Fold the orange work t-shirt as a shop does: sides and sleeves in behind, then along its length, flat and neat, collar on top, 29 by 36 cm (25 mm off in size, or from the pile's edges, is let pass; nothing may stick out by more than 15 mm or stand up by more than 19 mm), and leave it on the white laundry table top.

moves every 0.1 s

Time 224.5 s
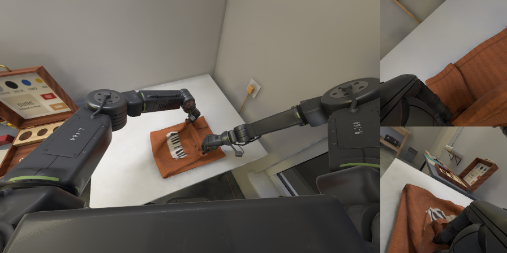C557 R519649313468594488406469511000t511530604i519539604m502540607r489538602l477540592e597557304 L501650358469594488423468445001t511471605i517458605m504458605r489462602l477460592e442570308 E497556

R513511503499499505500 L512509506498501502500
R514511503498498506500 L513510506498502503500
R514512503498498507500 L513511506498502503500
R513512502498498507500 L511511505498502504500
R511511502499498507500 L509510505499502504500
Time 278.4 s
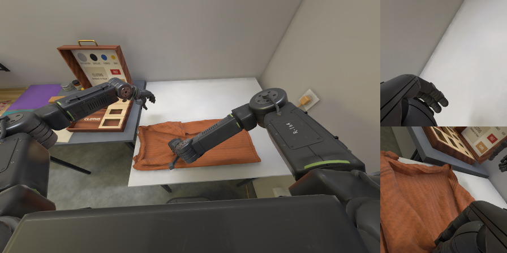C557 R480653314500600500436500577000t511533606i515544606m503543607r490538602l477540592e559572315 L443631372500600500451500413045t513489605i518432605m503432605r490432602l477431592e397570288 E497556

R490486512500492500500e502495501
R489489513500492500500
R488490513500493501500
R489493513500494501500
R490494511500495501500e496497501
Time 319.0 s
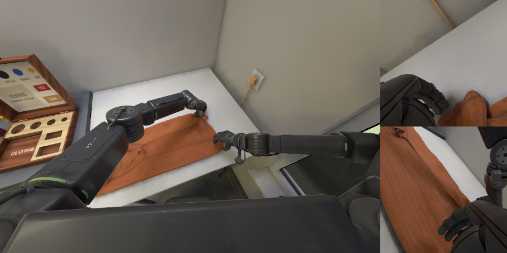C557 R535641317494600506428492568038t513514604i518565606m504565606r489565603l476566592e619566277 L514650374500600500433500426044t513491603i518435605m503435605r489435602l477433592e451581305 E497556

Lt500495501
Lt500495500
Lt500496500
Lt500497500
hold
L499499499500499500500
L499497499500498500500
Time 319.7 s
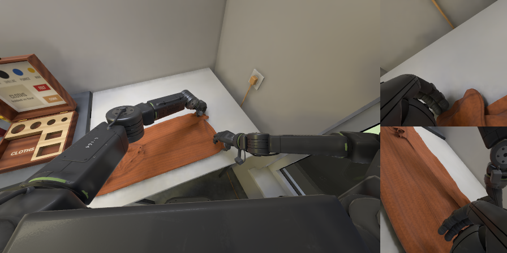C557 R535641317494600506428492568038t513514604i518565606m504565606r489565603l476566592e619566277 L514650374500600500433500425037t513485604i518436605m503435605r489435602l477433592e451581305 E497556

L499495499500495501500
L499492499499493501500
L499490499499491501500t500501500
L499489499499490500500
L499489499499489501500
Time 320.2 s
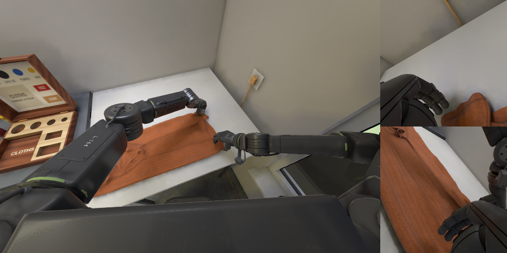C557 R535641317494600506428492568038t513514604i518565606m504565606r489565603l476566592e619566277 L514647374499600499441499419037t513485604i518436605m503435605r489435602l477433592e450579306 E497556

L499488500499488501500
L499488500499487501500
L498489501498484501500
L496491501497480501500
L495491502497478501500
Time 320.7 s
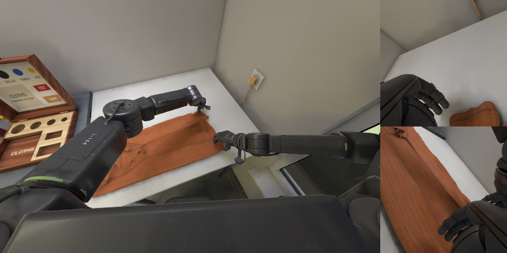C557 R535641317494600506428492568038t513514604i518565606m504565606r489565603l476566592e619566277 L514643375498600496460495408038t513485604i518436605m503435605r489435602l477433592e451576307 E497556

L493492503498478501500e509501499
L493493503498481501500e509501499
L494496502498485501500
L495497501499490500500
hold
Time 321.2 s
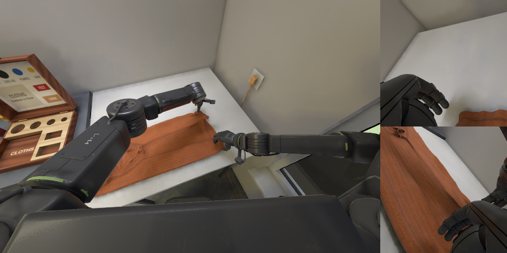C557 R535641317494600506428492568038t513514604i518565606m504565606r489565603l476566592e619565277 L512640376499600492486492401038t513485604i518436605m503435605r489435602l477433592e454576307 E497556

hold
hold
hold
R499503499 L498503498
R499507498 L497507497500499500500
R498512498499501500500 L495511496
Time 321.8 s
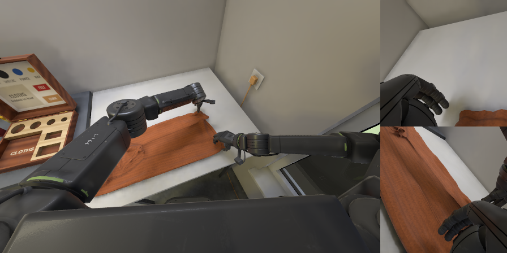C557 R535642317494600506428492568038t513514604i518565606m504565606r489565603l476566592e618566278 L511641376499600492488492401038t513485604i518436605m503435605r489435602l477433592e454576307 E497556

R498514498 L493513496500498500500
R497515498e497517497 L492515496500498500500
R498515498500501500500e497521493 L492516496500498500500
R498514498e498521491 L493514496500498501500
R499511498e498517492 L495511496
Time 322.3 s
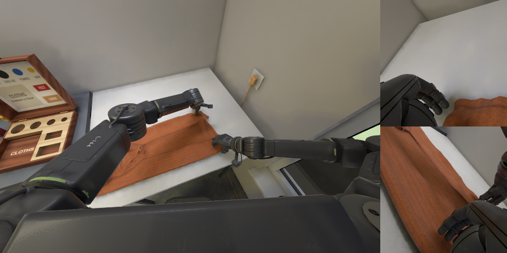C557 R534648316494600505429492570038t513514604i518565606m504565606r489565603l476566592e617573276 L508648375499600492490492401038t513485604i518436605m503435605r489435602l477433592e453580305 E497556

R499507499500501500500 L496507497500499500500
hold
hold
hold
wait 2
R499501499 L499501498
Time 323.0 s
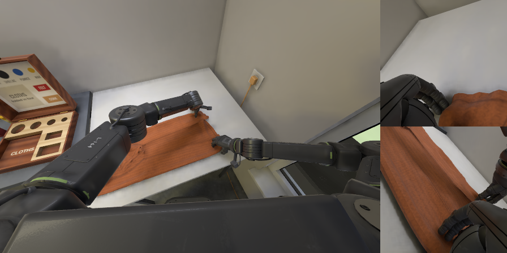C557 R534650316494600505429492570038t513514604i518565606m504564606r489565603l476566592e617575275 L508650375499600492491492401038t513485604i518436605m503435605r489435602l477433592e453581305 E497556

L499502498
R499502499 L499503498
R499502499 L499502499
L499502499
L499503498t500501500
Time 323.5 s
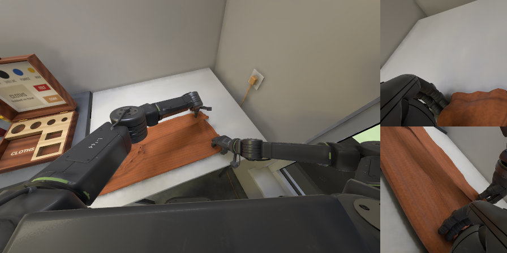C557 R534651316494600505429492570038t513514604i518565606m504564605r489565603l476566592e617576275 L508651375499600492491492401037t513485604i518436605m503436605r489435602l477433592e454581305 E497556

R499501499
L499502498i500499501
hold
R500502499
Ri500500499m499501499
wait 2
R499501500i500499500
Rm500500501 Lt499501501
Rt500500501
hold
Rt500502500i500498500m501498500r500497500l500498500 Lt500497500i500503500m500503500r500503500l500502500
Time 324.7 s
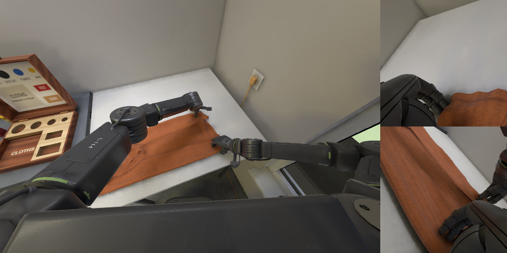C557 R534651317494600505429493570038t512514605i518565605m503565605r489565603l476566592e617576276 L508651375499600492491492401038t512486605i517436605m503435605r489435602l477433592e454581305 E497556

Rt500505500i500496500m501495500r500494500l500496500 Lt500494499i500505500m500505500r500505500l500505500
Rm500495500l500496500 L499502499
Rt500505500i500496500m500495500r500494500l500496500 Lt500494500i500506500m500505500r500505500l500505500
Rt500506499i500496500m500495500r500494500l500495500 Li500506500m500505500r500505500l500505500
R500501499m500495500r500494500l501495500 Lt500496500i500506500m500505500l500505500
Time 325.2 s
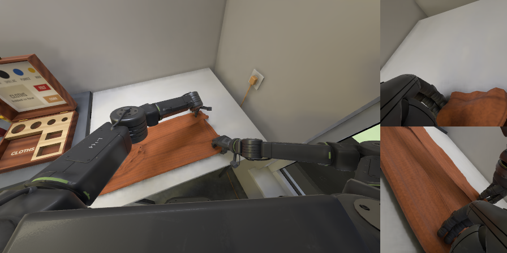C557 R534651316494600505429493570030t512517605i518560605m503559605r489557603l476561592e617576276 L508651375499600492491492401028t513481605i517440606m503442605r489442602l477440592e454581305 E497556

R500500499t500505500i500496500m500495500r500494500l501495500 L499501498t500494499i500507499m500505500r500505500l500505500
R500500499t500504500i500496500m500495500r500494500l500495500 Lt500493499i500507499m500505500r500505500l500505500
R500501499i500496500m500495500r500494500l500495500 Li500506500m500505500r500505500l500505500
Rt500504500i500496500m500495500r500494499l500494500 L499501499i500504500m500505500r500505500l500505500
Rt500504500i500496500m500494500r500494499l500494500 Lt500494500i500505500m500505500r500505500l500505500
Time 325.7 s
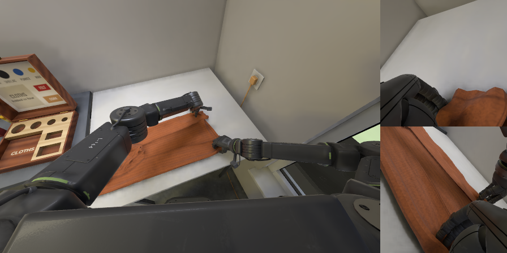C557 R534651316494600505429492570019t513523604i518555605m503555606r489548603l477553592e617576275 L508651374499600492491492401017t512478605i517448605m503450605r489449602l477447592e454581305 E497556

R500502499t500504500i500495500r500494500l500494500 L499502499i500506500m500505500r500505500l500505500
R500502499t500504500i500495500m500499499r500495500l500494500 Lt500498500m500505500r500505500l500505500
Rt500505500i500495500r500495500l500494500 L499502500i500506500m500505500r500505500l500505500
Rt500505500i500495500r500495500l500494500 Li500506499m500505500r500505500l500505500
R500501499t500505500i500493500l501495500 Li500506499m500506500r500505500l500506500
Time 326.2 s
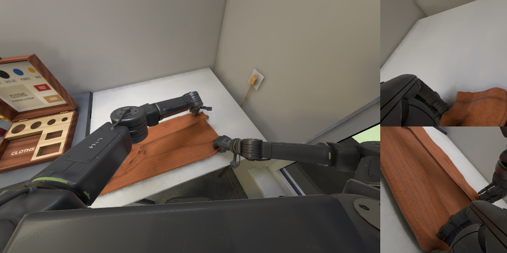C557 R534651317494600505429492570010t513529605i518551606m503553605r489540602l476543592e617576275 L508651375499600491491491401010t512479605i518456606m503457606r489457602l477455592e454581305 E497556

Rt499505500i500495499 Li500506498r500505500l500505500
Rt499506500i500498499 Lm500504499
Rt499506499 L499501499t500489498i500502500m501502499
Rt500507499 Lt501484496i499503499m501503498
Rt500507499 Lt502479495i499506498m501504498
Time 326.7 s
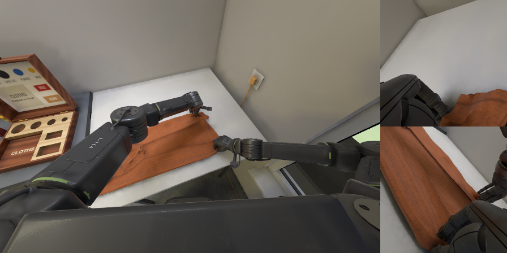C557 R534651316494600505429492570005t513534605i518551606m503553605r489539603l477540592e617576275 L508651375499600491491491401003t513476605i518460605m504461605r489462602l476460592e454581305 E497556

L499502499t502482495
Rt500506498i499494499m500499500r500506499l500506500
Rt500511495i499491497m500497499 Lt502481494i500507497m500506497
R500501500t501516493i499488496m500496499
Rm500496499
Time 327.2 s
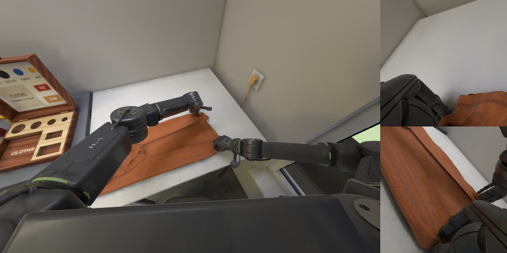C557 R534651317494600505429492570002t513537605i518550606m503552605r489544602l477546592e617576275 L508651375499600492491492401002t513475605i518460605m503461606r489462602l476460592e454581305 E497556

Li498508496
R500501499 L499501500
hold
Lt502481494
L499502499
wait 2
R500502499
L498501500
hold
R500501500 L498502500
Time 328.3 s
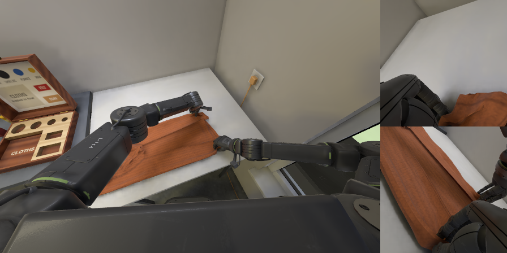C557 R534651316494600505429492570001t513537605i518550606m503551605r489544602l477546592e617576275 L508651375499600492491491401002t512474605i517460605m502461606r489462602l476460592e454581305 E497556

hold
L499502499
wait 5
R500498499500500499500 L499497500501499500500
R500493498 L499493500
R499488498499500498500 L499487501502500500500
R499483498 L499483501503500499500
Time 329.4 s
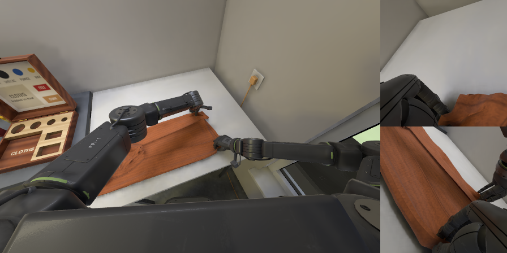C557 R534649316495600505429493570001t513537605i518550606m503551605r489545602l477546592e617575275 L508649374499600492492492401001t512474605i517459605m502461606r489462602l476460592e453581305 E497556

R498480498499500498500 L499479501503500499500
R498478498498500498500 L500478501503500499500
R499478498498500498500 L500478501503500500500
R499478498498500498500 L501478501503500500500
R499479498498500498500 L500478501503499500500
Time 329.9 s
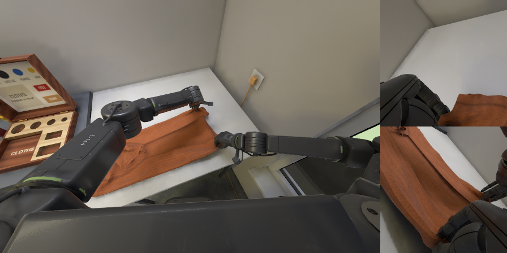C557 R534640315498600502429497570001t513537605i518550606m503551605r489545602l477546592e619571275 L508640376499600497492497400001t512474605i517459605m502461606r489462602l476460592e449577306 E497556

R499480498498500498500 L500480501
R498483498 L499482501502500499500
R499486498499500498500 L499485500502500499500
R499491498
L500495499
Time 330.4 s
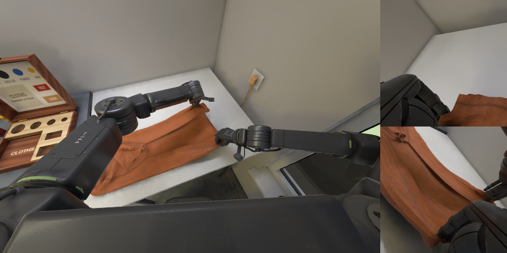C557 R534633315500600500429500571001t513537605i518550606m503551605r489545602l477546592e619568276 L508633376500600500492500400001t512474605i517459605m502461606r489462602l476460592e447574307 E497556

hold
hold
hold
R499499499
R499496499 L499496499e502494501
R499491499e500493500 L499491499e502489501
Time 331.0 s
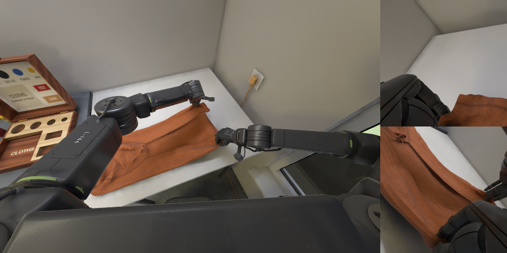C557 R534633315501600500429500570001t513537605i518550606m503551605r489545602l477546592e619567276 L509633376500600500492500400001t512474605i517459605m502461606r489462602l476460592e447574307 E497556

R499484499e500486500 L499484499e502482501
R499477499e500480500 L499477499e501478500
R499471499e500474500 L499470499e501474500
R499467498e501471500 L499467499e500471500
R499469498e500471500 L499468499e501472500
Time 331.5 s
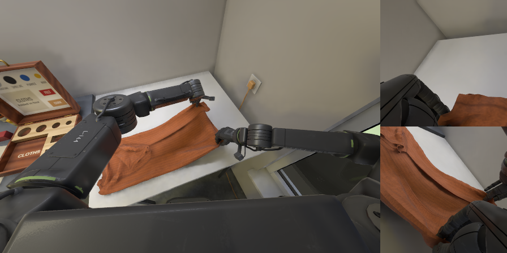C557 R534632315501600500429500570001t513537605i518550606m503551605r489545602l477546592e619567275 L509632377500600500492500400001t512474605i517459605m502461606r489462602l476460592e447573308 E497556

R499470499e500472500 L499470499e501472500
R499472499e500472501 L499472499e501473500
R499474499e500474501 L499474499e501474500
R499476499e500476501 L499475498e501476500
R499475499e500476500 L499474498e501476500
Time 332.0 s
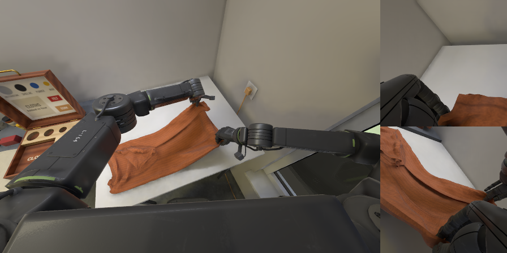C557 R534631315501600500429500570001t513537605i518550606m503551605r489545602l477546592e619567275 L509631377500600500492500400001t512474605i517459605m502461606r489462602l476460592e446572308 E497556

R499475499e500475500 L499475499e502476499
R499473498e500473500 L499473499e502474500
R499473498e500473500 L499474499e502474500
R499473498e500474500 L499473498e501474500
R499474499e500474501 L498473499e501475500
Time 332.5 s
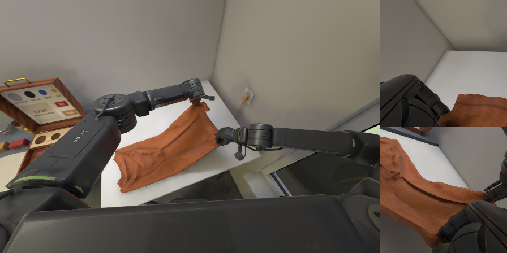C557 R534631315501600500429500570001t513537605i518550606m503551605r489545602l477546592e619566275 L509631376500600500492500400001t512474605i517459605m502461606r489462602l476460592e446571308 E497556

R499475499e500475501 L498474499e502476500
R499474499e500475501 L499474499e502475500
R499475499e500476500 L499476498e502476500
R499479499e499477501 L499479498e503477499
R499486499e499483501 L499486498e504484499
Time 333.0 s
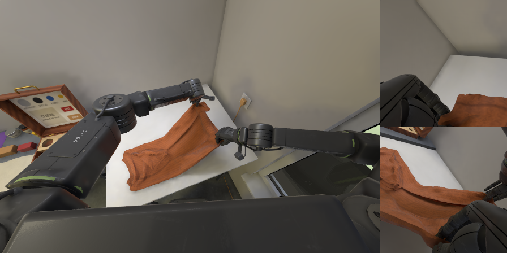C557 R534632315501600500429500570001t513537605i518550606m503551605r489545602l477546592e619567275 L508632376500600500492500400001t512474605i517459605m502461606r489462602l476460592e446573308 E497556

Re499490502
L499497499
R499499499
hold
hold
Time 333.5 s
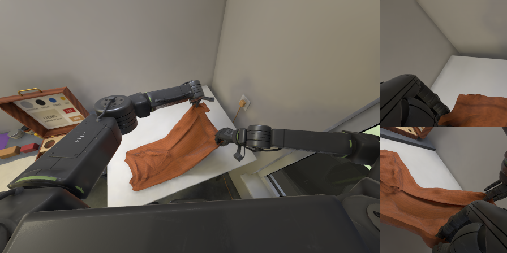C557 R534633315501600500429500570001t513537605i518550606m503551605r489545602l477546592e619568276 L508633376500600500492500400001t512474605i517459605m502461606r489462602l476460592e447574307 E497556

hold
hold
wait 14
B499501501
B495508508
R499499498 B487521521
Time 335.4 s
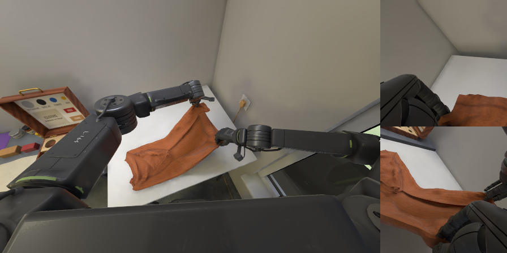C557 R534633315500600500429500570001t513537605i518550606m503551605r489545602l477546592e618568275 L508633376500600500492500400001t512474605i517459605m502461606r489462602l476460592e445573307 E497556

B478533534
B473539541
B475537539
B481529530
B490515515
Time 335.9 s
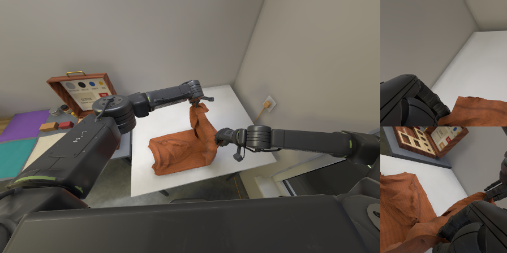C556 R535632315501600501429501570001t513537605i518550606m503551605r489545602l477546592e620568277 L509632377501600501492501400001t512474605i517459605m502461606r489462602l476460592e447574307 E497556

hold
hold
hold
hold
hold
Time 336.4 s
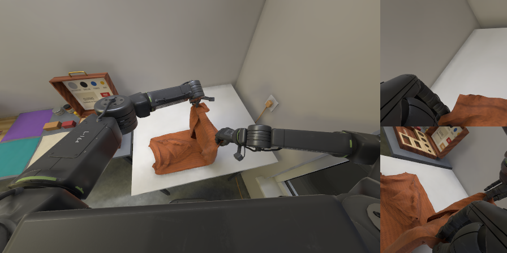C557 R533633315500600500429500570001t513537605i518550606m503551605r489545602l477546592e617567274 L508633376500600500492500400001t512474605i517459605m502461606r489462602l476460592e445573306 E497556

hold
hold
hold
hold
hold
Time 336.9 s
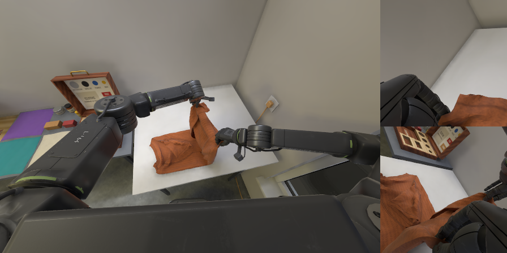C557 R534633315500600500429500570001t513537605i518550606m503551605r489545602l477546592e619568275 L508633376500600500492500400001t512474605i517459605m502461606r489462602l476460592e446574307 E497556

hold
hold
hold
hold
R495498497 L497497498
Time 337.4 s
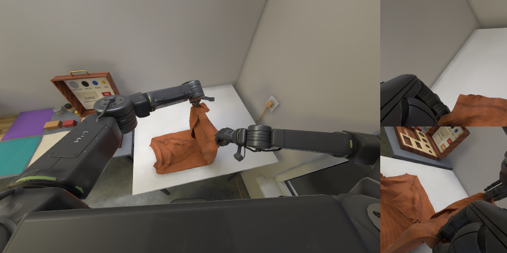C557 R534633315501600500429500570001t513537605i518550606m503551605r489545602l477546592e619568276 L509633376500600500492500400001t512474605i517459605m502461606r489462602l476460592e447573308 E497556

R489496495500501500500 L494495497500501500500
R482493493 L489493496500502500500
R477492492500502500500 L486493495
R475492491 L484493495500502500500
R474493490500502500500 L483493495500502500500
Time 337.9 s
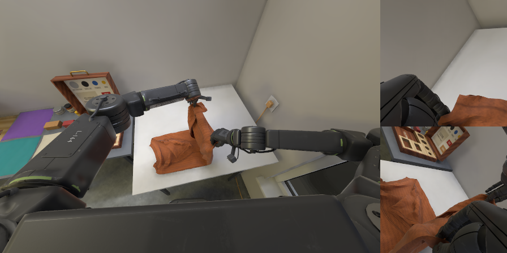C557 R528631313501600500430500572001t513537605i518550606m503551605r489545602l477546592e616570280 L505631375500600500490500400001t512474605i517459605m502461606r489462602l476460592e441573308 E497556

R472494490 L482493495500503500500
R470494490500502500500 L481494494500503500500
R469495489500502500500 L479495494500503500500
R468497488500503500500 L477497494500503500500
R467499488 L475498493500503500500
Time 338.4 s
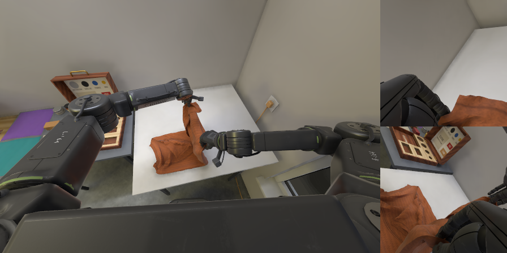C557 R515629308501600500433500574001t513537605i518550606m503551605r489545602l477546592e606577289 L497629373500600500486500401001t512474605i517459605m502461606r489462602l476460592e432572306 E497556

R467500489 L474500492500503500500e476498495
R467502489500501500500 L472502492500503500500e475497494
R467504489 L471504492500504500500
R468507490500501500500e465511520 L471506493500504500500
R469508491e465505521 L471508493500504500500
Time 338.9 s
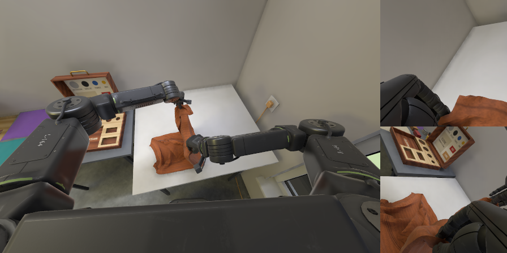C557 R502630304501600500434501575001t513537605i518550606m503551605r489545602l477546592e592585298 L485630370500600501481501402001t512474605i517459605m502461606r489462602l476460592e420571303 E497556

R471509491e465499521 L472510493499503500500
R472511491e466498519 L473511493499503500500
R474513492e468497517 L475513493500503500500
R476514492500499501500e469495515 L477514493
R478516493e471494514 L479516494500502500500
